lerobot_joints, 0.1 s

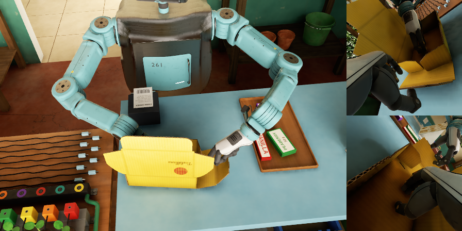R joints 86 27 -76 82 92 -57 -40, 579 -40 876, 15 3 -99, 9 99 4, 32, tips 16 32 121, 20 79 124, 4 79 124. L joints 87 41 -72 79 105 -57 -38, 612 148 928, 7 -17 -98, -39 90 -18, 28, tips 22 -18 106, 16 -77 108, 6 -44 74. Torso joints 226. Base. Camera 1199 -13 1796, -68 2 -73, 7 100 -4
{"right_j1.pos": 85.6, "right_j2.pos": 27.3, "right_j3.pos": -76.3, "right_j4.pos": 81.6, "right_j5.pos": 91.9, "right_j6.pos": -57.0, "right_j7.pos": -39.8, "right_grip.pos": 33, "right_thumb_x.pos": 15.5, "right_thumb_y.pos": 32.2, "right_thumb_z.pos": 121.2, "right_index_x.pos": 19.6, "right_index_y.pos": 79.2, "right_index_z.pos": 124.2, "right_middle_x.pos": 3.9, "right_middle_y.pos": 78.9, "right_middle_z.pos": 124.5, "left_j1.pos": 87.4, "left_j2.pos": 41.1, "left_j3.pos": -71.5, "left_j4.pos": 79.0, "left_j5.pos": 104.9, "left_j6.pos": -57.0, "left_j7.pos": -37.6, "left_grip.pos": 29, "left_thumb_x.pos": 22.4, "left_thumb_y.pos": -17.6, "left_thumb_z.pos": 106.2, "left_index_x.pos": 16.4, "left_index_y.pos": -77.0, "left_index_z.pos": 107.9, "left_middle_x.pos": 6.1, "left_middle_y.pos": -43.5, "left_middle_z.pos": 74.4, "t1.pos": 226.1, "forward.pos": 0.0, "left.pos": 0.0, "turn_left.pos": 0.0}

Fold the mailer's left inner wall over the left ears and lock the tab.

{"right_j1.pos": 84.9, "right_j2.pos": 26.9, "right_j3.pos": -77.6, "right_j4.pos": 80.3, "right_j5.pos": 90.9, "right_j6.pos": -57.6, "right_j7.pos": -40.3, "right_grip.pos": 72, "right_thumb_x.pos": 15.5, "right_thumb_y.pos": -0.8, "right_thumb_z.pos": 124.2, "right_index_x.pos": 22.6, "right_index_y.pos": 86.2, "right_index_z.pos": 126.2, "right_middle_x.pos": 3.9, "right_middle_y.pos": 84.7, "right_middle_z.pos": 125.2, "left_j1.pos": 84.8, "left_j2.pos": 39.3, "left_j3.pos": -68.0, "left_j4.pos": 77.6, "left_j5.pos": 110.4, "left_j6.pos": -58.5, "left_j7.pos": -46.6, "left_grip.pos": 31, "left_thumb_x.pos": 19.4, "left_thumb_y.pos": -14.6, "left_thumb_z.pos": 106.2, "left_index_x.pos": 16.4, "left_index_y.pos": -77.0, "left_index_z.pos": 108.0, "left_middle_x.pos": 6.1, "left_middle_y.pos": -43.5, "left_middle_z.pos": 73.9, "t1.pos": 225.3, "forward.pos": 0.0, "left.pos": 0.0, "turn_left.pos": 0.0}
